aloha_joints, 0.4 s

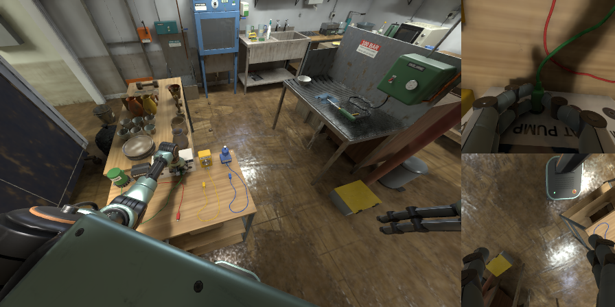R joints 13 120 139 -60 77 132, 315 -326 489, 0 0 -100, 0 100 0, 126, tips 0 -75 146, 12 74 147, -12 74 147. L joints 15 26 68 21 -78 -62, 509 462 59, 12 9 -99, -60 80 0, 9, tips 0 12 144, 12 -13 147, -12 -14 147. Torso joints 927. Base. Camera 127 24 824, 61 20 -77, 31 -95 0
[0.260, 0.453, 1.191, 0.368, -1.356, -1.086, 0.07, 0.000, 0.012, 0.144, 0.012, -0.013, 0.147, -0.012, -0.014, 0.147, 0.224, 2.095, 2.426, -1.047, 1.346, 2.305, 1.00, 0.000, -0.075, 0.146, 0.012, 0.074, 0.147, -0.012, 0.074, 0.147, 0.927, 0.000, 0.000, 0.000]

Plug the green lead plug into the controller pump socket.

[0.259, 0.454, 1.192, 0.368, -1.357, -1.085, 0.09, 0.000, 0.014, 0.144, 0.012, -0.016, 0.147, -0.012, -0.017, 0.147, 0.225, 2.096, 2.427, -1.046, 1.345, 2.306, 1.00, 0.000, -0.075, 0.146, 0.012, 0.074, 0.147, -0.012, 0.074, 0.147, 0.927, 0.000, 0.000, 0.000]
